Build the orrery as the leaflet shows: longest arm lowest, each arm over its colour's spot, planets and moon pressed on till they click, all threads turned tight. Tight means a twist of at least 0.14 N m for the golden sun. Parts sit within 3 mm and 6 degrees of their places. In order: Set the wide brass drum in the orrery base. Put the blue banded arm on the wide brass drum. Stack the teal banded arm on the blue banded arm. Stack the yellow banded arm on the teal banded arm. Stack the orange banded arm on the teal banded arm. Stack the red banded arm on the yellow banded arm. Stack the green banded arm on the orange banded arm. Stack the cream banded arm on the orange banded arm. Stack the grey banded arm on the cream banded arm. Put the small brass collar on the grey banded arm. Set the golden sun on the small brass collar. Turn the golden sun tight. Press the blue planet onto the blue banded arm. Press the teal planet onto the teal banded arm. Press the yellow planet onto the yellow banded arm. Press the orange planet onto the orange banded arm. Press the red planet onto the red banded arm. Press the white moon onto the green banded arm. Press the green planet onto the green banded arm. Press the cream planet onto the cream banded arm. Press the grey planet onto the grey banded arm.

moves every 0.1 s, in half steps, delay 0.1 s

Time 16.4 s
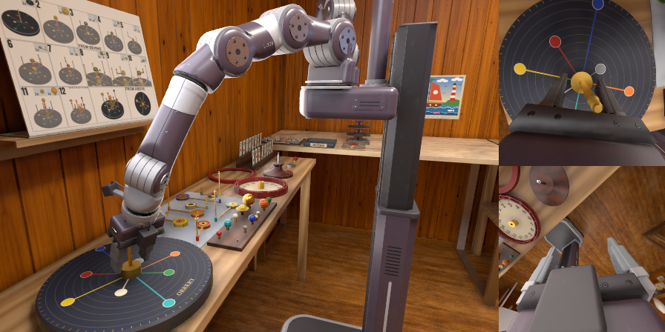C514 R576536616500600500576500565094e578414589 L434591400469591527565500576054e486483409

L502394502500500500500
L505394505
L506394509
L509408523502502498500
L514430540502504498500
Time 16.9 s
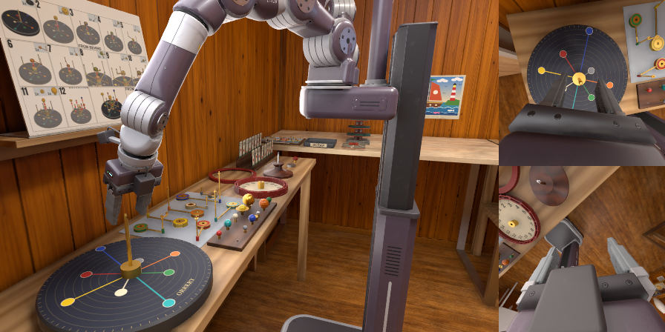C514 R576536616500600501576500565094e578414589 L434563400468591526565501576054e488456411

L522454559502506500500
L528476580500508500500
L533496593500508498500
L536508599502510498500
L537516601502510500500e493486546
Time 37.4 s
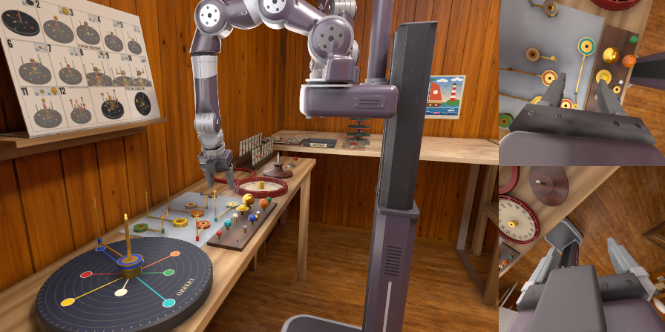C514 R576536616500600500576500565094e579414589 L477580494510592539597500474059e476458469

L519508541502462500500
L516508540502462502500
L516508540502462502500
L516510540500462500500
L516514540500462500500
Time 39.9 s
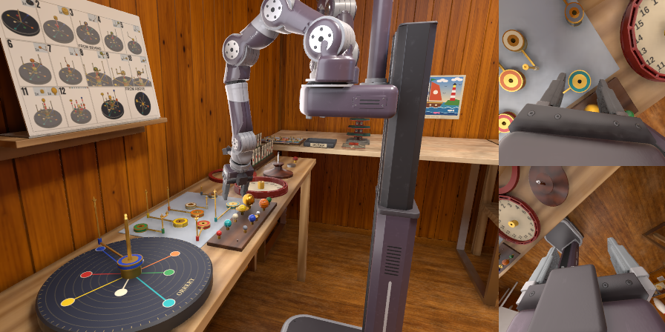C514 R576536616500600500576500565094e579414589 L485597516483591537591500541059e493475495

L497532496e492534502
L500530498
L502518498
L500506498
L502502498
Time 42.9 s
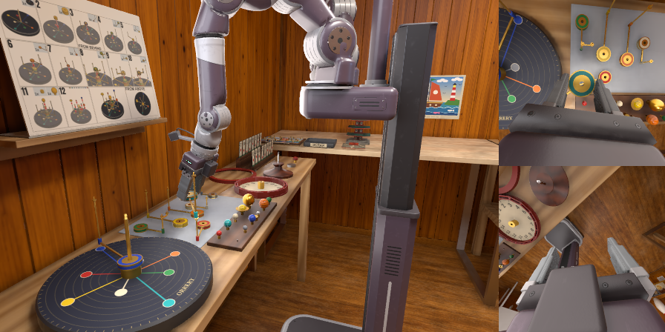C514 R576536616500600500576500565094e579415588 L455572450464591519545499589048e483451442

Re498496511 L460466404498474500500e508486470
L460466404498474500500
L460464404498474502500
L461464406498474502500
L459464406498474500500
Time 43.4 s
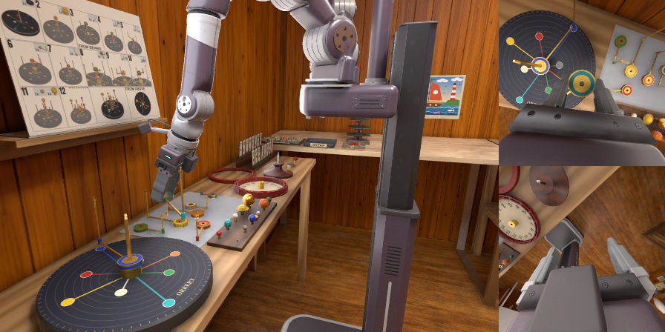C514 R576536616500600500576500565094e579414589 L445564425460591510523500597048e486445429

L461466406498476500500
L464468411498476500500
L471476426498478500500
L479490445498482502500
L485508468498488502500
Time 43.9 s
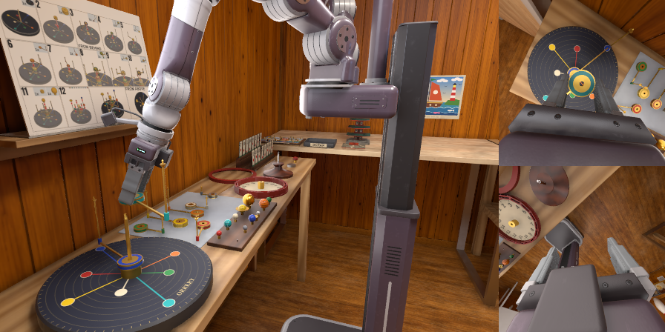C514 R576536616500600500576500565094e579414589 L435557403460591500501500600048e486442419

L493520485500492500500
L499514496
L502502498
hold
hold
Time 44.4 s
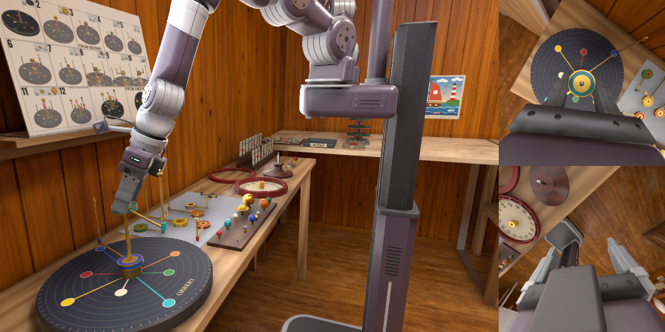C514 R576536616500600500576500565094e579414589 L434560399460591499496500600048e485446417

hold
hold
L503496504
hold
hold
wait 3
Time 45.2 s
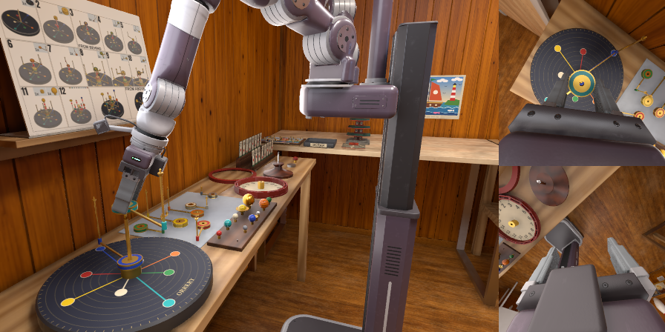C514 R576536616500600500576500565094e579414589 L434560400460591499496500600048e485446417

hold
L502506502
L504516501
L502520500
L502518500
L502526500
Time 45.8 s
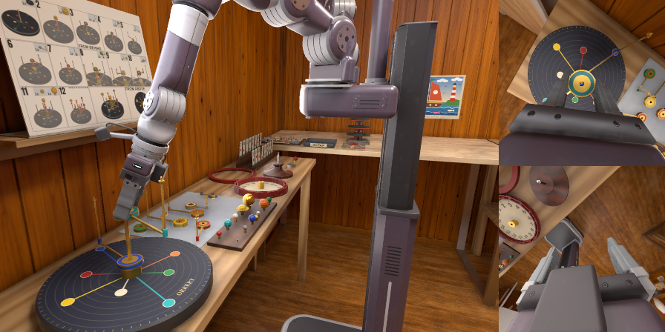C514 R576536616500600500576500565094e579414589 L434564400460591499496500600048e484449417

L502536502
L504560501
L504578501
L504580501
L504568501
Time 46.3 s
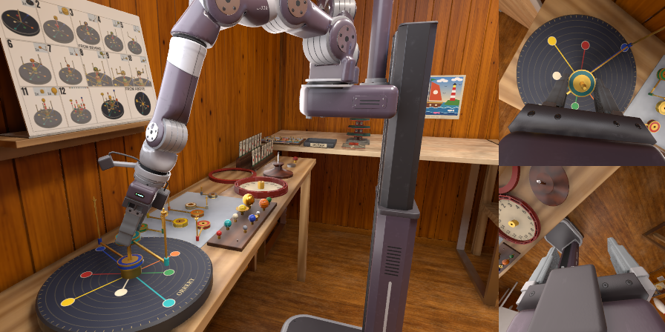C514 R576536616500600500576500565094e579414589 L434580400459591499496500600048e483462416

Re500500498 L502548502e493546495
L502526502
L504510501
hold
hold
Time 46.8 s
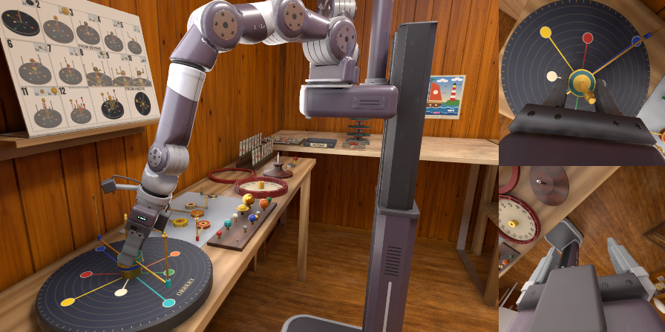C514 R576536616500600500576500565094e579414589 L434589400459591499496500600048e481473415

hold
L502500502500500500512
hold
L502500500
hold
L502486500
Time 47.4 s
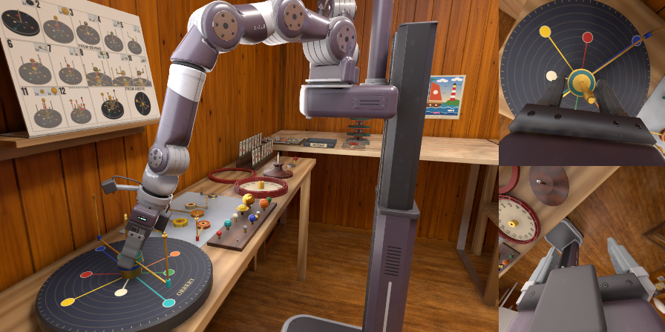C514 R576536616500600500576500565094e579414589 L434590400459591499496500600060e481473415

L502466500
L502440500
L502414502
L505402505500506500500
L508404509500512500500
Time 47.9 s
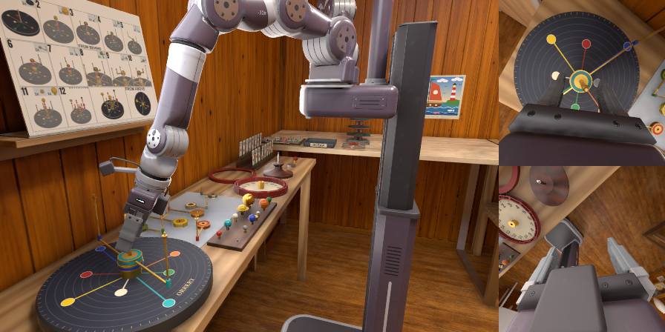C514 R576536616500600500576500565094e579414589 L434578400459591498496500600060e482461415

L511420514500522500500
L514444518500532498500
L515466522502538498500
L515478522502538500500
L517484521500538500500
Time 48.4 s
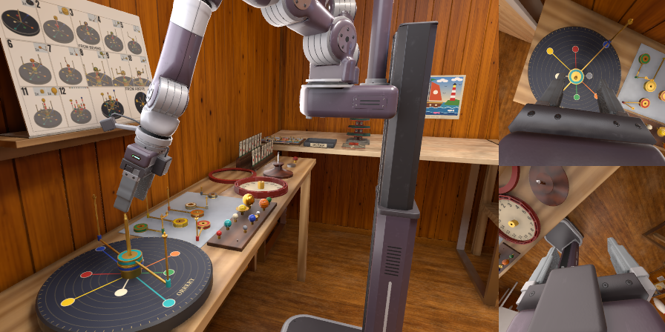C514 R576536616500600500576500565094e579414589 L436559403460591507519501598060e486444416

L518488521500540500500
L517490521500538500500
L517494521500538500500
L516496519502538500500
L516498519502538500500
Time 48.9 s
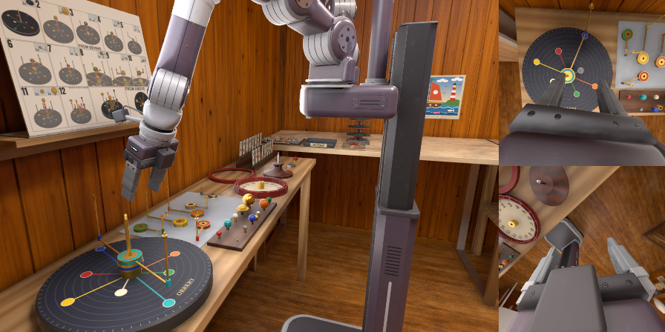C514 R576536616500600500576500565094e579414589 L440556409465591521553501585060e488442415

L516498519500538500500
L517498521500538500500
L517500521500538498500
L518502519500538498500
L518502519500538500500
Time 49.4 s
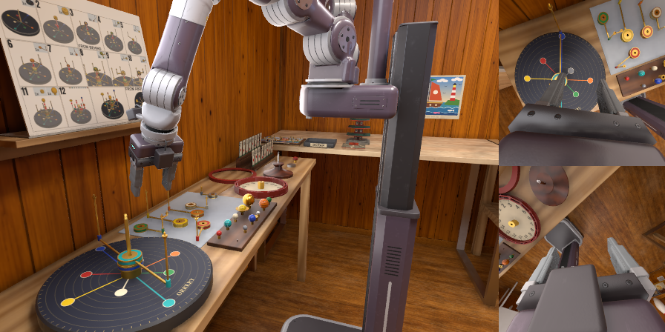C514 R576536616500600500576500565094e579414589 L444556414475591532580500561060e487443415

L518502519500538500500
L518504519500538500500
L518504517502538500500
L518502517502538500500
L518502519500536500500
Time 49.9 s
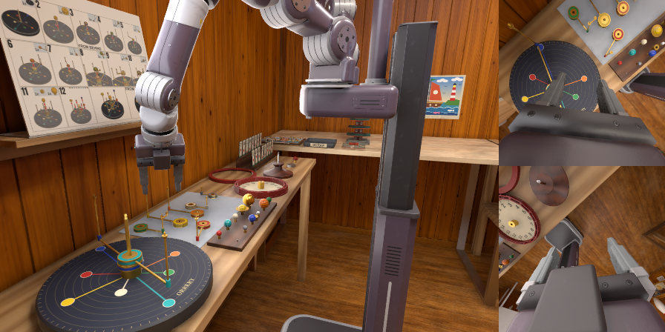C514 R576536616500600500576500565094e579414589 L449558419488591539596500528060e486445415

L518502519500536500500
L518502517500538500500
L515504515500538500500
L516504517500538500500
L516504517500538500500
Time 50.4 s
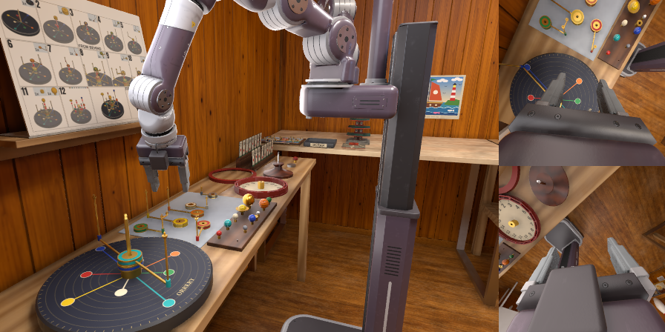C514 R576536616500600500576500565094e579414589 L453559424503591541600500493060e483447418

L517504515500538500500
L515504515500536500500
L516504517500536498500
L515504515500538498500
L513504516500538500500
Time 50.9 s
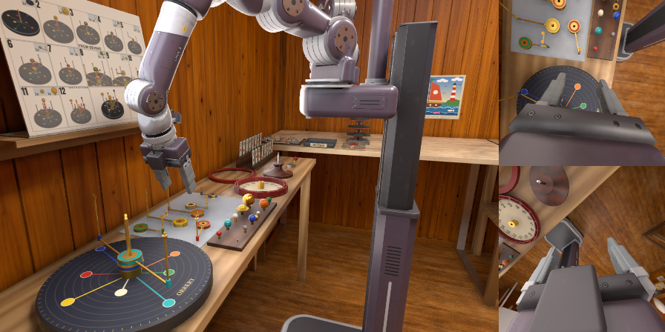C514 R576536616500600500576500565094e579414589 L457560428517591537591500458060e480449422

L511504516500538500500
L511504514500538500500
L511504514500538500500
L511506514500538500500
L511506514500538500500
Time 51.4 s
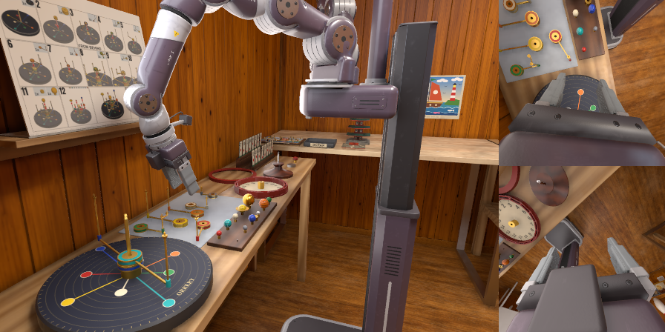C514 R576536616500600500576500565094e579414589 L460562432529591529570500428060e477450428

L509506514500536500500
L506504511500528500500
L505500505500514500500
hold
L502498498
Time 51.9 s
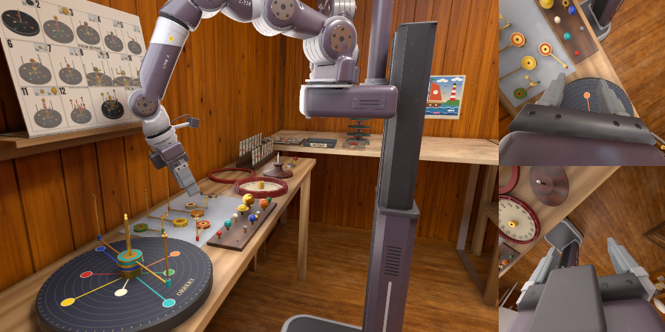C514 R576536616500600500576500565094e579414589 L462563435536591520548500412060e475451434

hold
L502500502500508500500
L506504509500524500500
L507506513498534502500
L507506515498538502500
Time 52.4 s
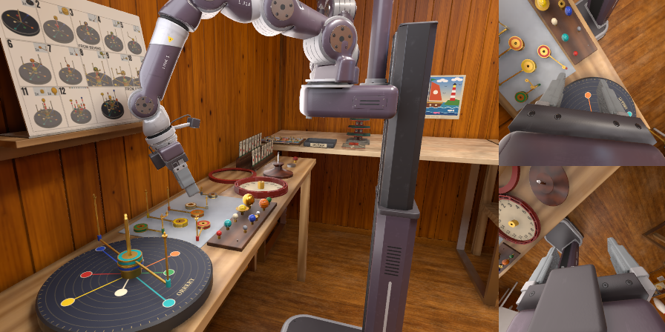C514 R576536616500600500576500565094e579414589 L462564436538591517540500408060e474452436

L505506515500538500500
L505508513500538498500
L505508513500538500500
L503508514500538500500
L503506514500538500500
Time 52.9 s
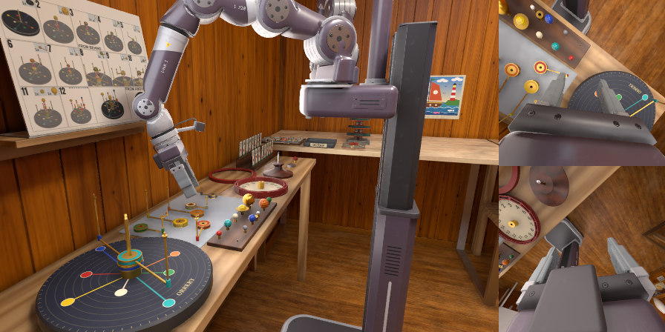C514 R576536616500600500576500565094e579414589 L463566440541591502505500400060e472453444

L501508514500538500500
L500508512500538502500
L500508512500538500500
L499508515500538500500
L499508515500538500500
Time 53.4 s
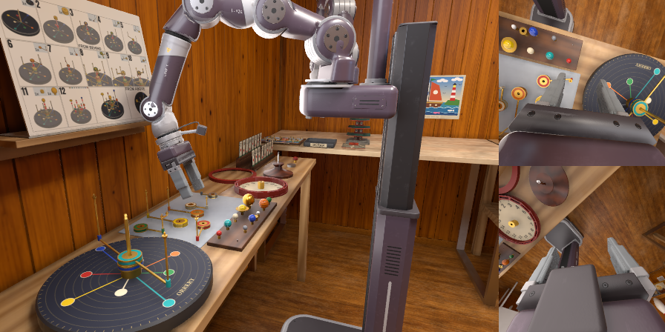C514 R576536616500600500576500565094e579414589 L463569444539591488469500405060e471454452

L496508513500536500500
L496508513500536502500
L497510515500538502500
L495510515500538500500
L495510515500538500500
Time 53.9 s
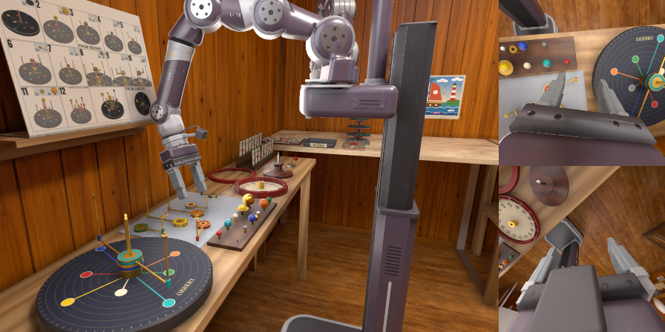C514 R576536616500600500576500565094e579414589 L461572448532591475438500422060e471455461

L493510516500538500500
L493510514500538500500
L491510514500538502500
L491510516500538502500
L491510516500536500500
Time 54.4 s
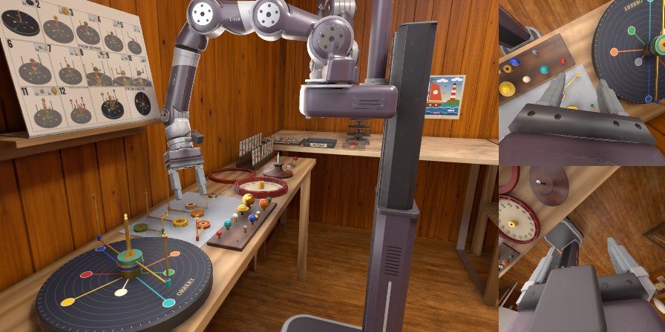C514 R576536616500600500576500565094e579414589 L459575452521591465414501449060e472457468

L491510516500536500500
L489512516500538502500
L489512516500538500500
L489512518500538500500
L489512516500538502500
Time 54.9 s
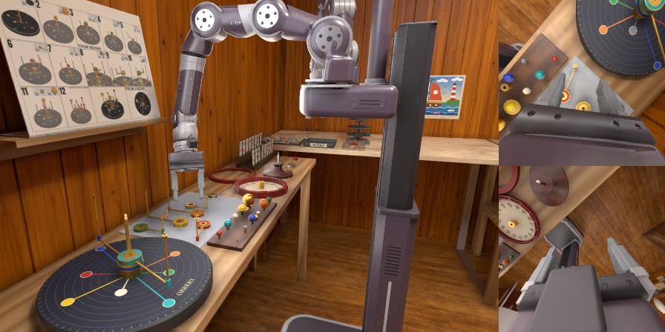C514 R576536616500600500576500565094e579414589 L456578457508591460401501483060e473460475

L489510516500538502500
L489510516500538500500
L489512518500538500500
L489512518500536500500
L489510518500536502500
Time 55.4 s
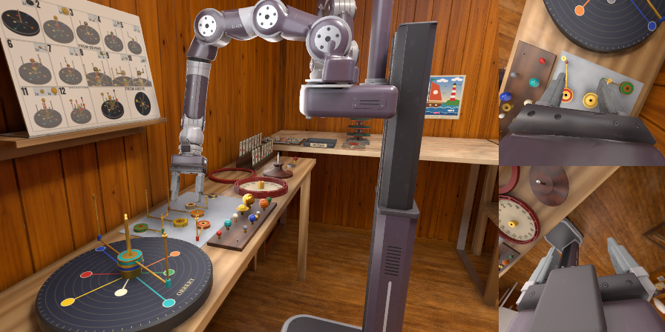C514 R576536616500600500576500565094e579414589 L452582462493591460402501519060e475462480

L489510518500538502500
L489510518500538500500
L489512518502538500500
L490512520502538500500
L492512520500538500500
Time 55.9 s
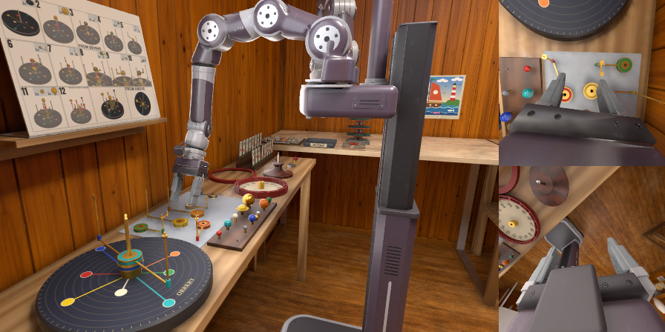C514 R576536616500600500576500565094e579414589 L449585468479591465415501552060e476465482

L489510518500538502500
L489510518500538502500
L490512520500538500500
Re500500498 L492516520500538500500e483512506
L492520520502538500500
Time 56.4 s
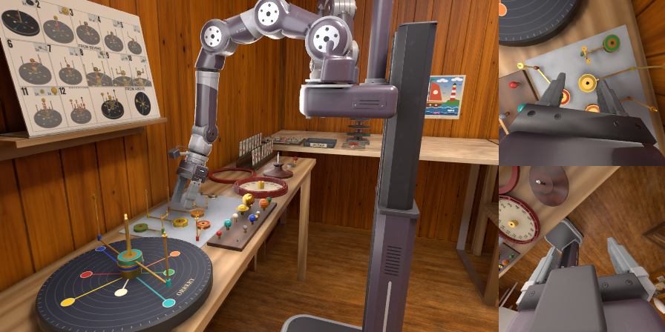C514 R576536616500600500576500565094e579414589 L446589474468591474439501579060e478468483

L493528518502532500500
L494534511500524502500
L497528507500514502500
L500512502
L502502498
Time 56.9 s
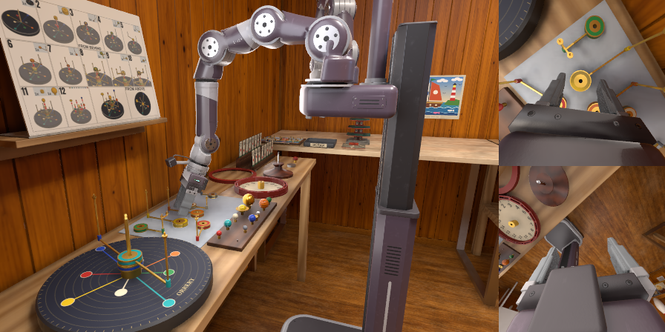C514 R576536616500600500576500565094e579414589 L444596478462591484462501592060e476475484

hold
hold
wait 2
L499498496
hold
hold
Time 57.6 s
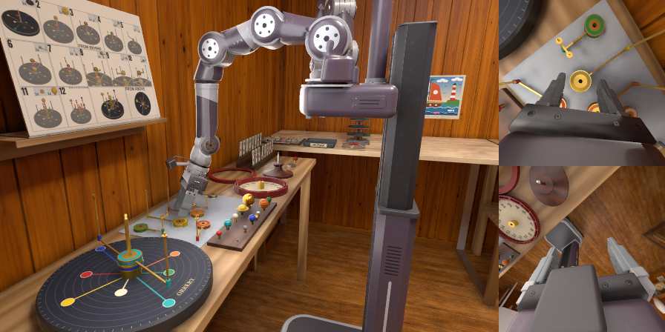C514 R576536616500600500576500565094e579414589 L444597478462591484462500592060e476475483

hold
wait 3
L502514498500502500500
L501528496
L501534496500502500500
L502530498
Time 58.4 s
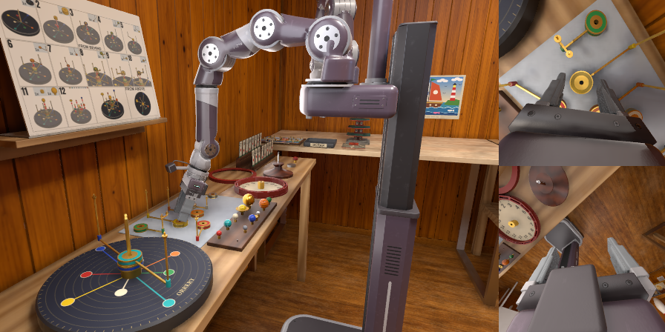C514 R576536616500600500576500565094e579414589 L444601477462591484463501593060e476479483

L502520500
L502508500
hold
hold
hold
L502498498502500500460
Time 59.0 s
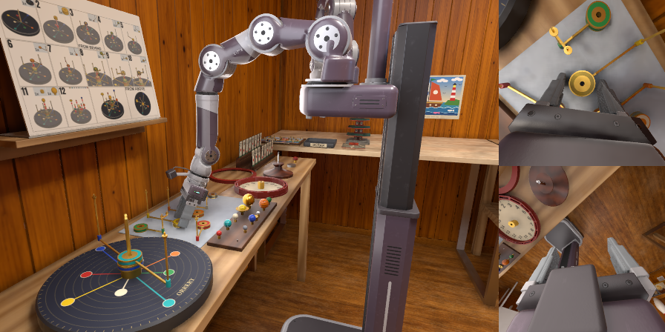C514 R576536616500600500576500565094e579414589 L444605478462591484463501593060e476484483

L502498498500500500460
L502500498500500500460
L502500500500500500490
L502490498500500500490
L502474498500498500490
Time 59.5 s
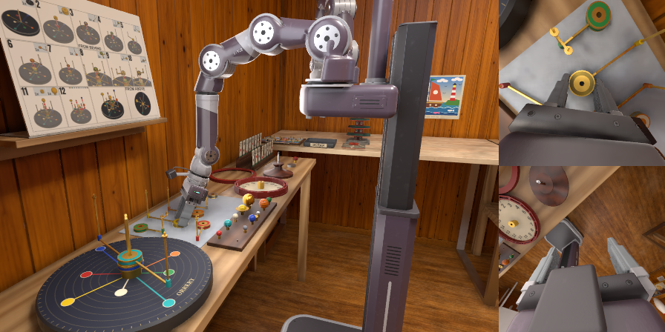C514 R576536616500600500576500565094e579414589 L444605477462591484463500593046e476483483

L500452498500492500500
L502430498500488500500
L504420487500482500500
L506420470500476500500
L508426447500472500500
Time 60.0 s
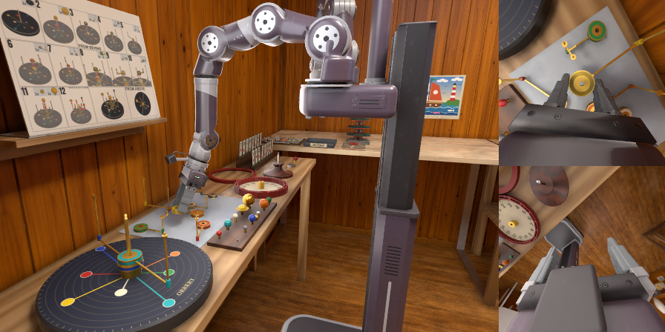C514 R576536616500600500576500565094e579414589 L444591477464591481455500589046e476470483

L510432429500468500500
L511440414500466500500
L514446407498466500500
L511450404498464500500
L507450405500464500500
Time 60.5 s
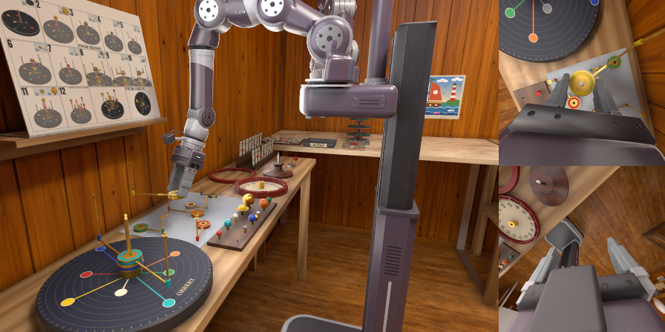C514 R576536616500600500576500565094e579414589 L447574458471592472431500573046e476453472

L503454404500464500500
L497458403498464500500
L491464404498464500500
L483466407498464500500
L477470409498464500500
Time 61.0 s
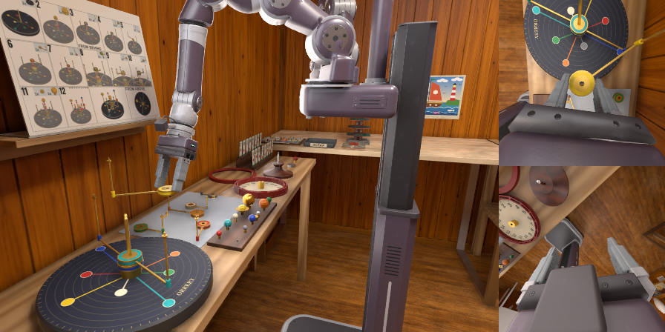C514 R576536616500600500576500565094e579414589 L447563433482592464411500546046e476443454

L470474410498464502500
L466478411498464502500
L466478413498464500500
L468484423498468500500
L474494440498474502500
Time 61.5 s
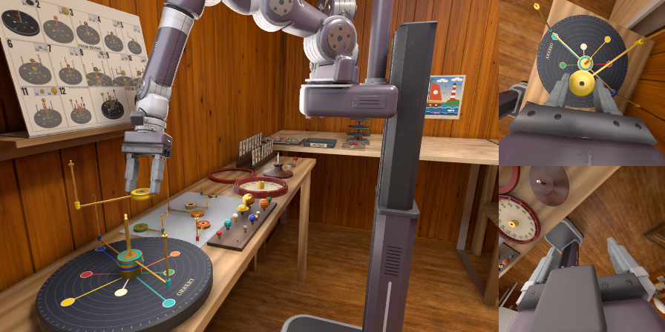C514 R576536616500600500576500565094e579414589 L439557409496592460401501513046e476444440

L483506458498480502500
L493518477498486502500
L498518490498492502500
L500508498
L502500502500500500500
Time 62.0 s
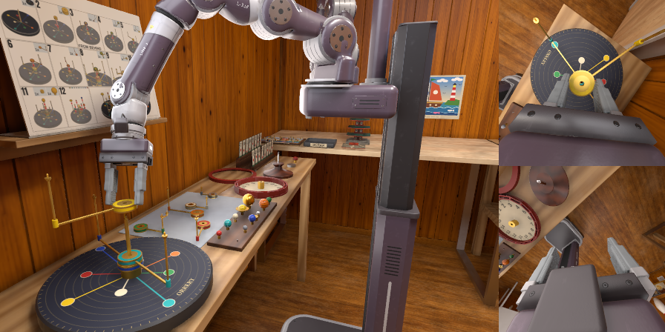C514 R576536616500600500576500565094e579414589 L434560399502591459400500496046e474452434

L502496502
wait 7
L502496502
hold
hold
hold
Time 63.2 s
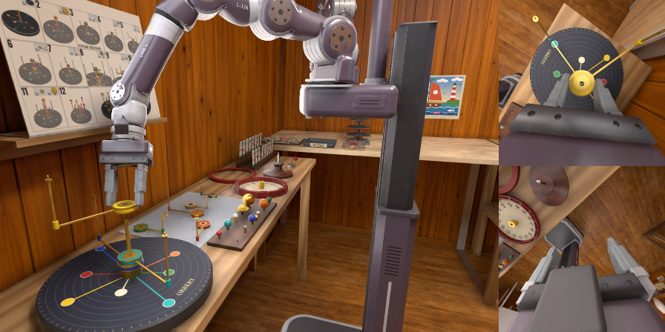C514 R576536616500600500576500565094e579414589 L435560399502591460400500496046e474452435

L504506499
L504514499
L502518500
L502518500
L502522500
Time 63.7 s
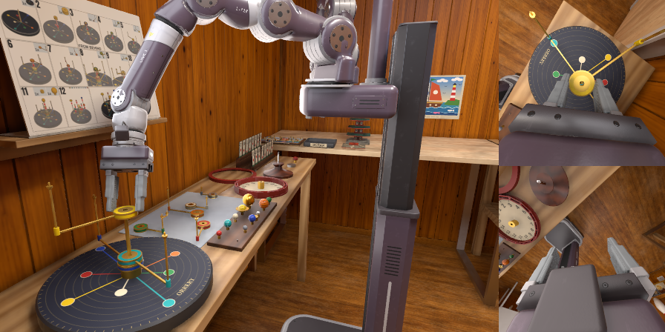C514 R576536616500600500576500565094e579414589 L435564399502591460400501496046e473455434

L502530500
L504552501
L502570502
L502572502
L502562500
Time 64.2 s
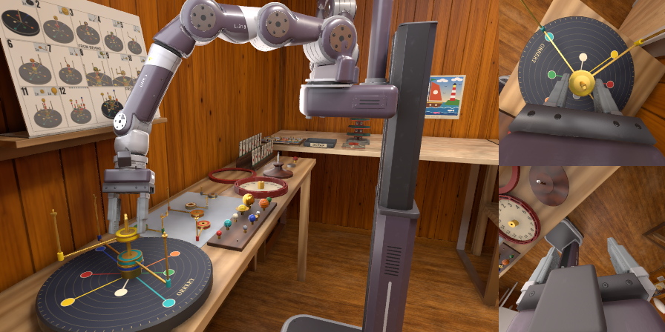C514 R576536616500600500576500565094e579414589 L435578399502591459400501496046e472466434

L504542499
L502522502
L502508502
hold
hold
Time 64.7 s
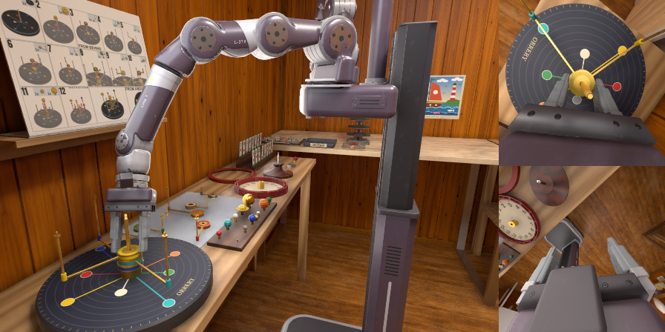C514 R576536616500600500576500565094e579414589 L435586399502591459400500496046e471476434

L504500499500500500512
hold
hold
hold
L500494500
L500478502
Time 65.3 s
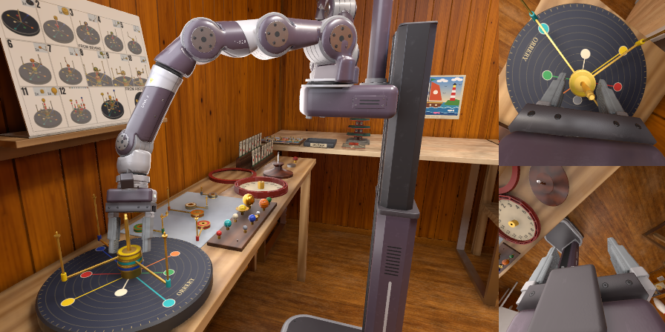C514 R576536616500600500576500565094e579414589 L435586399502591459400501496058e471476434

L503462505500498500500
L508462519502490502500
L513472534504480501500
L516488548506472501500
L515502556508466500500
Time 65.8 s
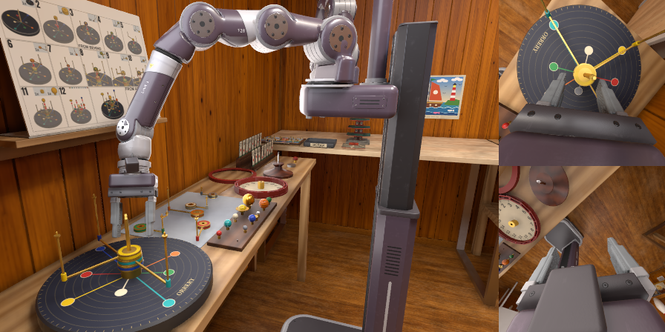C514 R576536616500600500576500565094e579414589 L436579404505592461401499486058e471469436

L517510562508464500500
L519512562508464500500
L519512562509464502500
L519512562509464504500
L517512562507464505500
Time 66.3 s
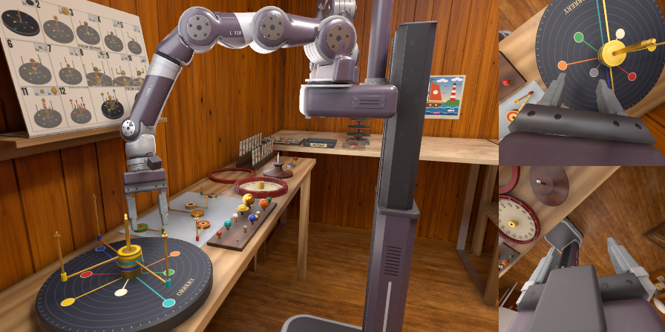C514 R576536616500600500576500565094e579414589 L440582421515595471411500454058e469469443

L517512562507464505500
L517512562509464504500
L515512562509464504500
L515512562507464505500
L515512562505464505500
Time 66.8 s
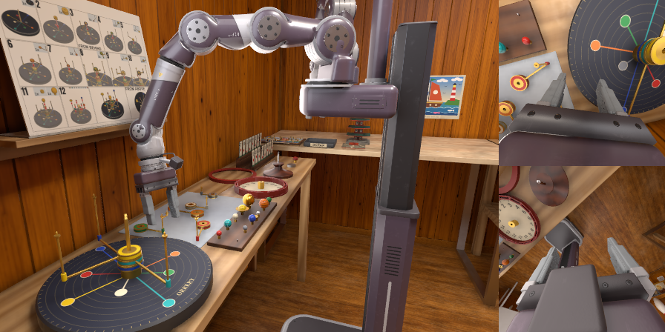C514 R576536616500600500576500565094e579414589 L444586438519597483432500427058e469470450

L515512562506464507500
L514512560506464507500
L512510561506464507500
L512510561506464507500
L514510560506464507500
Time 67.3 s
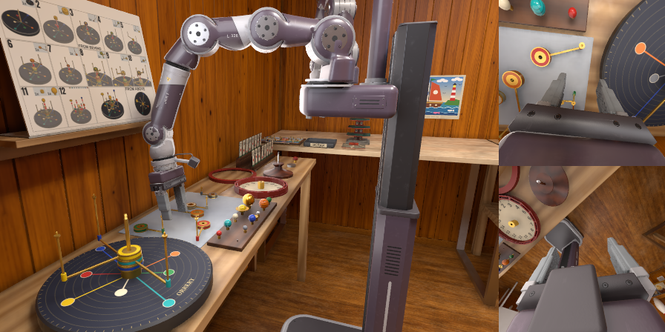C514 R576536616500600500576500565094e579414589 L447589456517598492461500408058e469470458

L512512561504464507500
L512512561504464507500
L514512560504466507500
L512510559502466510500
L510510559502464510500
